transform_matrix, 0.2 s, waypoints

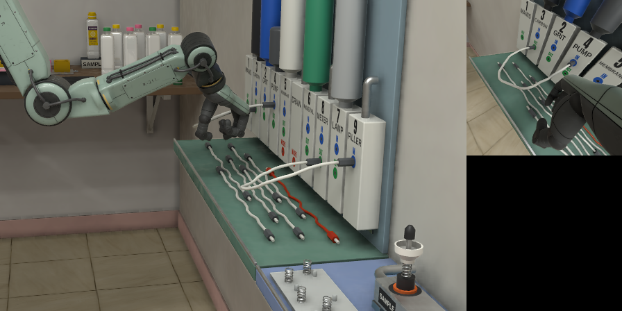R 637 13 90, -15 17 -97, 93 36 -9, 20, tips 22 29 129, 23 83 131, 8 53 89, -14 48 79. Camera 163 -1747 552, 27 93 -26, 96 -28 2
matrix: -0.333 0.930 -0.155 0.637 0.919 0.357 0.168 0.013 0.212 -0.087 -0.974 0.090; gripper: 0.020; thumb: 0.022 0.029 0.129; index: 0.023 0.083 0.131; middle: 0.008 0.053 0.089; ring: -0.014 0.048 0.079

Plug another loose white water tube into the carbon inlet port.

matrix: -0.196 0.974 -0.113 0.640 0.909 0.224 0.351 0.026 0.367 -0.033 -0.930 0.058; index: 0.023 0.083 0.130
